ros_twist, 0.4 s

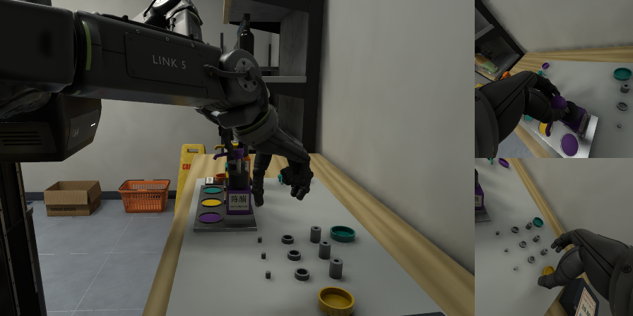R 501 -291 1034, 0 0 -100, 93 38 0, 59, tips 13 3 104, 20 75 105, 5 75 105, -8 33 55, -18 32 50. L 464 -25 1051, 18 -16 -97, -66 -75 0, 24, tips 12 -20 105, 20 -57 106, 5 -57 106, -9 -36 48, -19 -34 44. Base. Camera 379 -780 1217, 11 96 -24, 99 -11 0

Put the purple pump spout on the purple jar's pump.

right_twist: {linear: {x: 0.000, y: 0.000, z: 0.000}, angular: {x: 0.00, y: 0.00, z: 0.00}}
right_gripper: {position: 0.060}
right_thumb: {thumb_x: 0.000, thumb_y: 0.000, thumb_z: 0.000}
right_index: {index_x: 0.000, index_y: 0.000, index_z: 0.000}
right_middle: {middle_x: 0.000, middle_y: 0.000, middle_z: 0.000}
right_ring: {ring_x: 0.000, ring_y: 0.000, ring_z: 0.000}
right_little: {little_x: 0.000, little_y: 0.000, little_z: 0.000}
left_twist: {linear: {x: 0.008, y: -0.007, z: -0.003}, angular: {x: 0.33, y: 0.36, z: 0.00}}
left_gripper: {position: 0.008}
left_thumb: {thumb_x: 0.003, thumb_y: 0.001, thumb_z: 0.001}
left_index: {index_x: 0.000, index_y: 0.000, index_z: 0.000}
left_middle: {middle_x: 0.000, middle_y: 0.000, middle_z: 0.000}
left_ring: {ring_x: 0.000, ring_y: 0.000, ring_z: 0.000}
left_little: {little_x: 0.000, little_y: 0.000, little_z: 0.000}
cmd_vel: {linear: {x: 0.000, y: 0.000}, angular: {z: 0.000}}
